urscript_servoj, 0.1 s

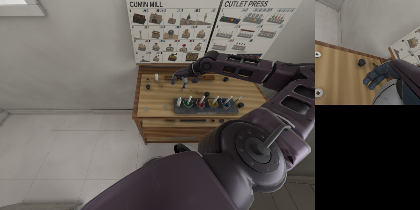R joints 93 94 -104 118 85 -44 4, 402 -336 182, -2 4 -100, 93 38 0, 46, tips 13 10 104, 20 69 105, 5 69 106, -8 34 55, -18 33 50. Torso joints 761. Base. Head -30 57. Camera 109 -38 609, 47 -27 -84, -50 -87 0
servoj([1.6230, 1.6370, -1.8118, 2.0663, 1.4856, -0.7660, 0.0611])
rq_move(109)
set_thumb([0.013, 0.010, 0.104])
set_index([0.020, 0.069, 0.105])
set_middle([0.005, 0.069, 0.106])
set_ring([-0.008, 0.034, 0.055])
set_little([-0.018, 0.033, 0.050])
set_torso([0.761])
set_base([0.000, 0.000, 0.0000])
set_head([-0.5204, 0.9995])

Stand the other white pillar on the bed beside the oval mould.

servoj([1.6194, 1.4982, -1.7778, 1.9811, 1.3163, -0.7989, 0.3866])
rq_move(110)
set_base([0.000, 0.000, -0.0001])
